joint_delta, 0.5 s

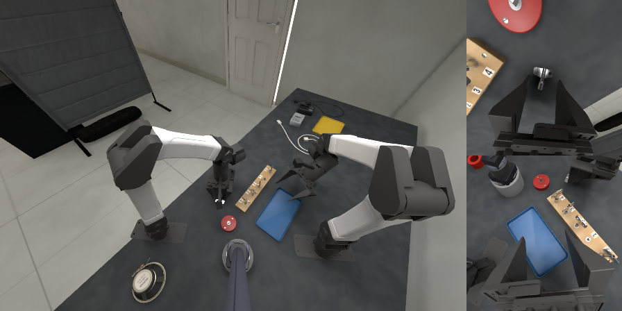R joints 4 -1 126 76 51 55, 211 -153 116, -32 61 -72, 86 51 5, 75. L joints 48 9 118 56 90 46, 205 91 23, -3 4 -100, 3 100 4, 52. Camera -83 7 641, 64 6 -76, 9 -100 0

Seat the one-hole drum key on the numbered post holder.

L620361636385670598500
